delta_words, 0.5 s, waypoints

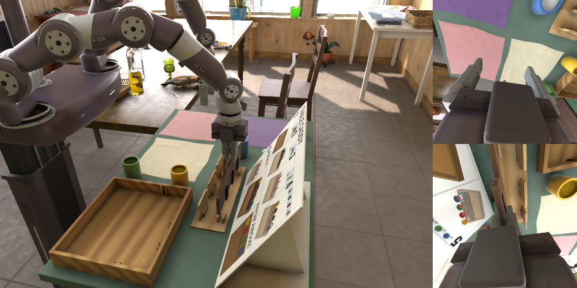R 29 540 807, 1 100 0, -97 1 26, 12. L -44 490 1152, 0 100 0, -21 0 -98, 94. Base. Camera 1538, -1 52 85, 100 2 0

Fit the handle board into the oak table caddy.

R left 38 up 49 near 22 tipaway 0 close 10 L right 0 B500500500
